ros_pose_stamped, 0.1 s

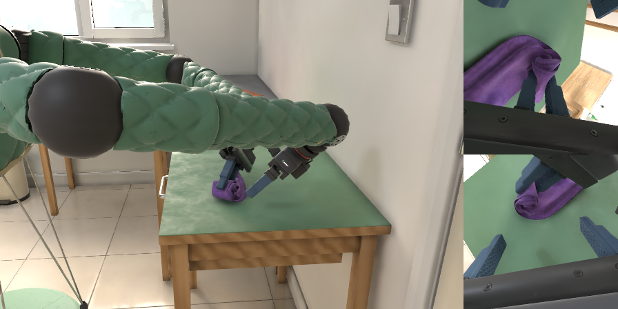R 804 -228 835, -58 33 -74, 49 87 0, 106. L 716 -191 809, -44 -60 -67, -39 -54 74, 14. Base. Camera 671 -1067 1220, 7 93 -35, 100 -8 0
right_pose: {position: {x: 0.8044, y: -0.2278, z: 0.8350}, orientation: {x: -0.238, y: -0.902, z: -0.091, w: 0.347}}
right_gripper: {position: 0.1062}
left_pose: {position: {x: 0.7164, y: -0.1912, z: 0.8087}, orientation: {x: 0.869, y: -0.281, z: -0.126, w: 0.387}}
left_gripper: {position: 0.0135}
base: {forward: 0.0000, left: 0.0000, turn_left: 0.000}

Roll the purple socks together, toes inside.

right_pose: {position: {x: 0.8045, y: -0.2281, z: 0.8349}, orientation: {x: -0.238, y: -0.902, z: -0.091, w: 0.347}}
left_pose: {position: {x: 0.7178, y: -0.1893, z: 0.8079}, orientation: {x: 0.841, y: -0.265, z: -0.141, w: 0.451}}
left_gripper: {position: 0.0131}
base: {forward: 0.0001, left: -0.0001, turn_left: 0.000}
